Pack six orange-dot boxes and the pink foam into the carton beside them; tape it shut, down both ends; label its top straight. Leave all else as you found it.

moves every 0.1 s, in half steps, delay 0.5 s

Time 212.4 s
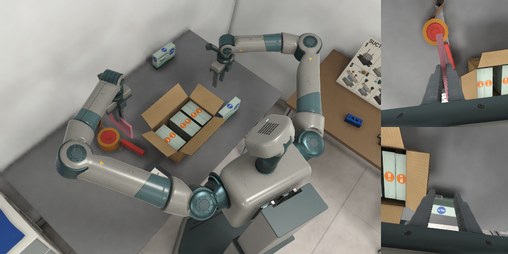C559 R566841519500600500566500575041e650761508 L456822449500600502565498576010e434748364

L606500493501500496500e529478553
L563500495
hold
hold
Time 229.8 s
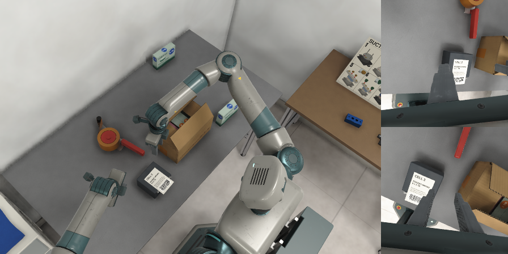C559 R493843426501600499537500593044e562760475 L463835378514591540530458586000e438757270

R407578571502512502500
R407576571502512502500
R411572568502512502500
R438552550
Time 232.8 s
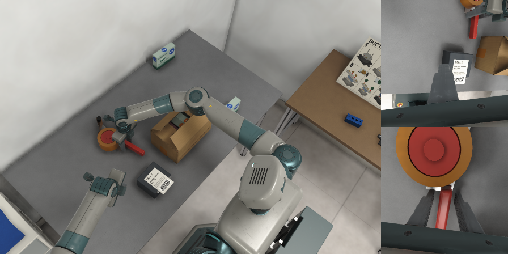C559 R456892453499600500551500586044e537798459 L463835378514591540530458586000e438757270

R502492498
R504466499
R504432501
R502390500
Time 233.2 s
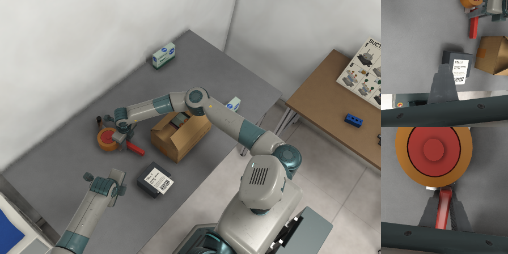C559 R455892453499600500551500586022e537798459 L463835378514591540530458586000e438757270

R502358500
R502344500
R502340500
R502342500
R502342500
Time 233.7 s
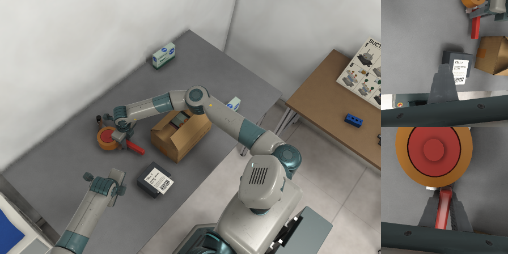C559 R456887453501600500551500586022e537796459 L463836379514591540530458586000e438757270

R502342500e503414490
R502348498e502420486
R504388501e502442488
R504436499e499470492
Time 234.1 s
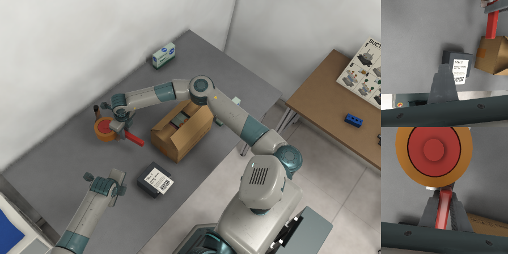C559 R455864453500600500551500586022e539783462 L463835378514591540530458586000e438757270

Re497494495
hold
hold
hold
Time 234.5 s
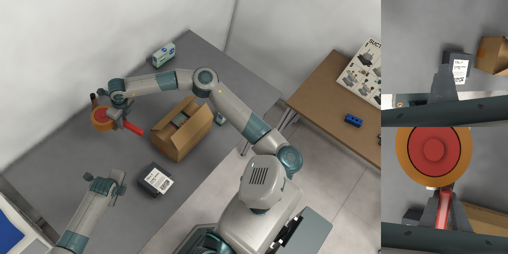C559 R455837453500600500551500586022e541766461 L463835378514591540530458586000e438757270

hold
hold
R504494501
R504494501501500504500
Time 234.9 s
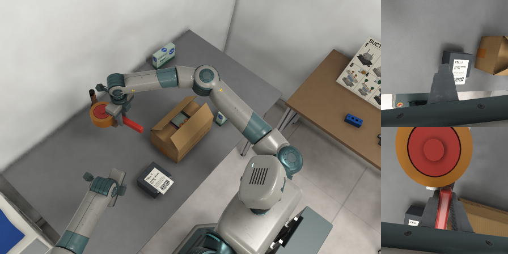C559 R456835453501600500551500586022e541765461 L463836378514591540530458586000e438757270

hold
hold
hold
hold
B497499500
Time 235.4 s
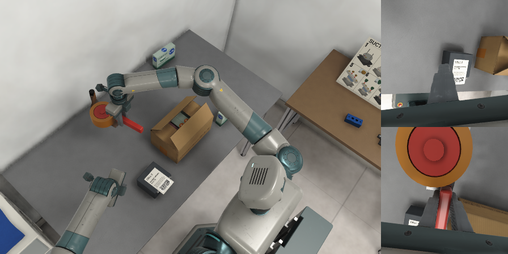C559 R456835453500600500551500586022e541765461 L463835378514591540530458586000e438757270

B487495500
B473490500
B459485500
B450481500
B444479500
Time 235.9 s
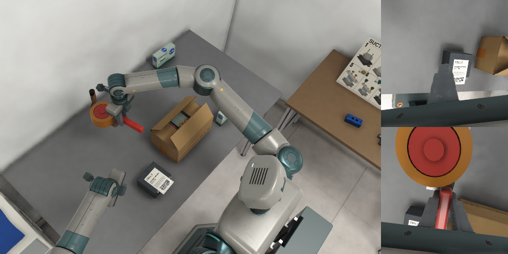C559 R456835453500600501551500586022e541765461 L463835378514591540530458586000e438757270

B442478500
B444480499
B452482499
B462486500
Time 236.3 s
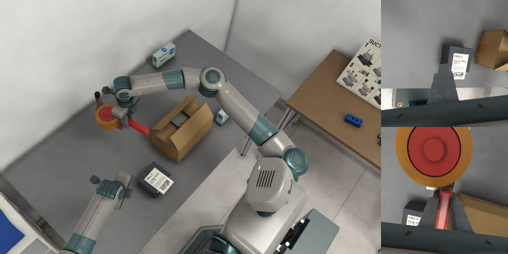C559 R465835450500600500551499586022e552764458 L472836375514591540530458586000e447757266

B475490500
hold
hold
R496500501
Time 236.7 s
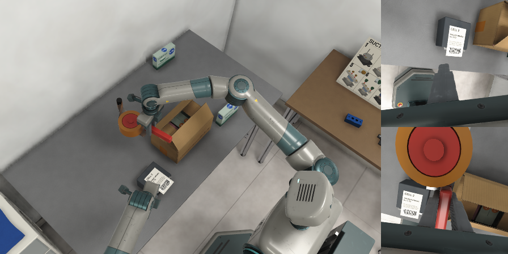C559 R490834441499600500551500586022e575765449 L497835367514591540530458585000e471757258

hold
hold
hold
hold
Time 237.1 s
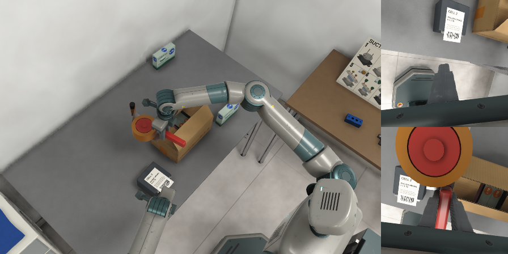C559 R502834437499600501551500586022e586765445 L509835363514591540530458585000e482757255

hold
hold
hold
hold
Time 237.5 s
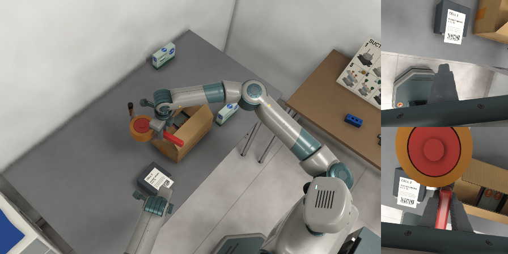C559 R500835437500600501551500586022e586764446 L508835363514591540530458585000e482757254

hold
hold
hold
R495502491479514519500
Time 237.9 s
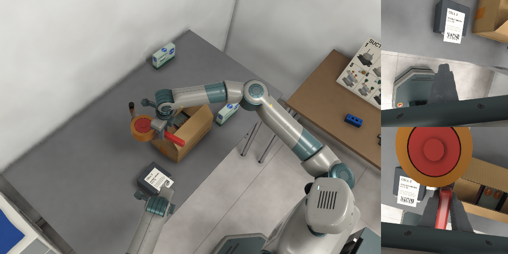C559 R500835438500600500551500586022e586765446 L508836363514591540530458585000e482757254

R488504482459528534500 L503498507500498498510
R484498482440540548500 L505500535497488490509
R484484484432546551500 L507500574495478481509
R485466490430550550500 L508502600492470473500
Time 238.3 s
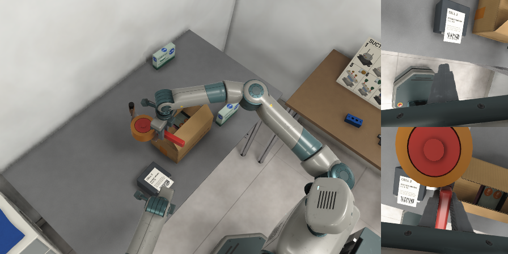C559 R501835438500600501551500586022e586765446 L508835363514591540530458585000e482757254

R486452496428554548500 L508504612492466469507
R491438507429554544500 L508504614493464467500e490506612
R498426516427554542500 L508504614495464467508
R504416531427556540500 L507502616495464467500
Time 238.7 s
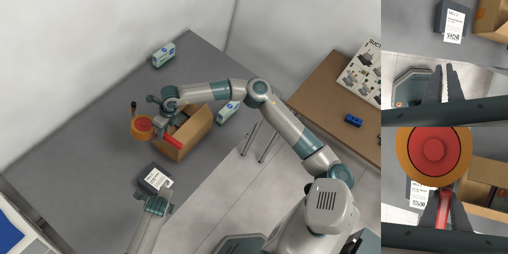C559 R498836435482597481561526575022e598772457 L508835365515590540526457587008e481757259

R512410544425556540500 L505500616494462469508
R518406559426556538500 L505502618493462467500
R526406572428554536500 L505502618493462467507
R533412582435552533500 L505502618495464467500e511532605
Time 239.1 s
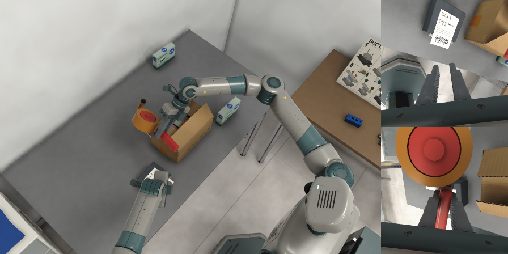C559 R496829434451576457566564538022e617784469 L508837383524589539503459591031e479757277

R538424588443548530500 L503502616494464469508
R539436593456544526500 L503500616494464469500
R541448595464542523500 L503500616494462469508
R539456595471540520500 L503500616495462467500
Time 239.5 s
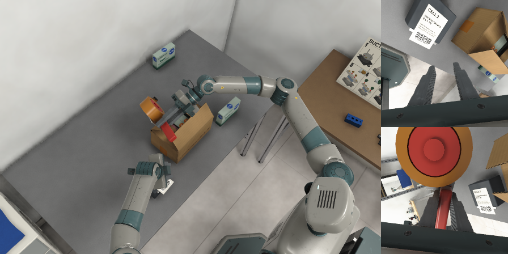C559 R497816441424543451555583488022e636796474 L509837402532586541477465591046e479761293

R539460593473540520500 L501502615495462467507
R539460593475540519500 L501500615495464467500
R541462593475540519500 L502506611494464469505
R543460593477540519500 L502522597494468473500e539552591
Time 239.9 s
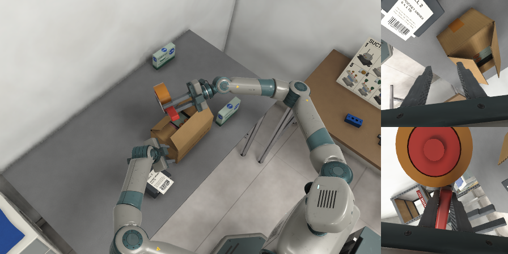C559 R502806454409519463536580452022e648801476 L509838419538582544457474586054e481764305

R543462593475540519500 L503546579495474477500e537558576
R543460593477540519500 L501574549498482486500
R543462593475540517500 L499592522
R543462593475540517500e520462501 L499594504
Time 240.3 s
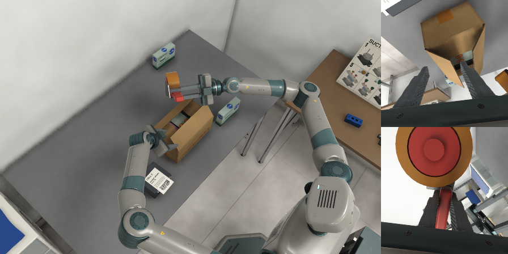C559 R508800470402504482515573433022e659801476 L509838438543576549436487576069e485771320

R549464594473540516500 L498586498
R571474593467540515500 L501560496
R596488593460538514500
R619498588454536513500e574478489 L503520494e505512507
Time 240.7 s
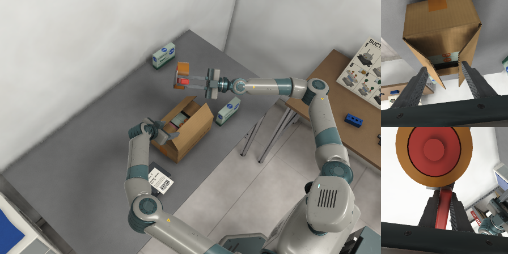C559 R514794486400493505492562422022e667796477 L509844452546571553425500566074e490780333

R632502580452534513500e583478484 Le505508509
R637504571449534515500e590480481
R638510565449534517500
R629528559450530521500
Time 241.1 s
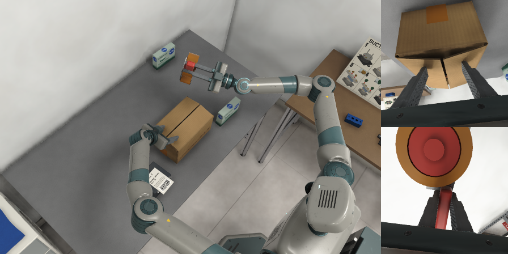C559 R524789503406488531467545417022e674790476 L509857454546570555423500564074e491789334

R615554555452526525500
R590586551453516530500
R566610548457508532500
R548626545459502532500e513544492
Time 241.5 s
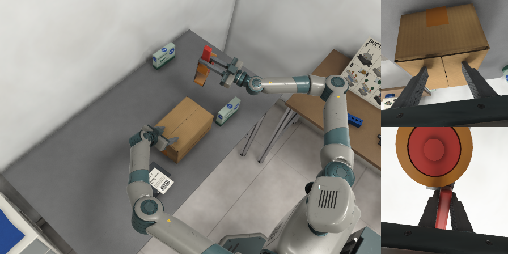C559 R545790517415493552448518417022e689786474 L509858454546570555423500564073e491789334

R539632540461502533500
R532632533461502531500
R523628522464500527500
R504616499473500520500
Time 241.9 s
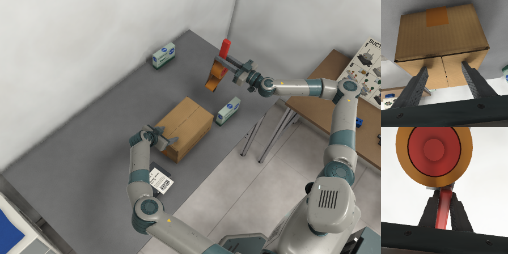C559 R562800526423498564437488423022e699791470 L509858454546570555423500564073e491789334

R487596480482500514500
R481562475
R486530482
R495508491498500502500
